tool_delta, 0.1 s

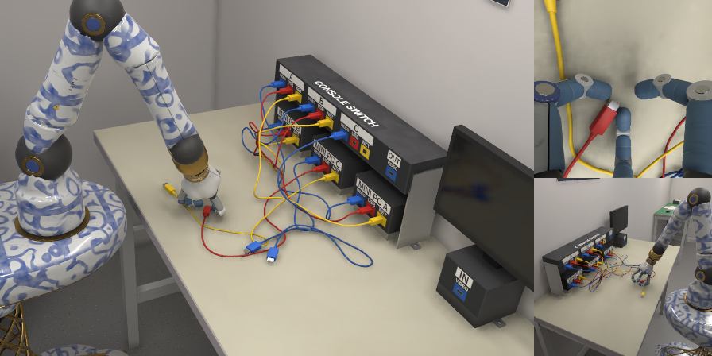R -75 903 1297, 18 87 46, 96 -25 8, 28, tips 0 -22 132, 20 11 133, -19 12 132. Base. Camera 909, 4 53 84, 100 -7 0

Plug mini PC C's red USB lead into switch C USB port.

R500500502500500500501t500499501i500500500m500500501 B500500500
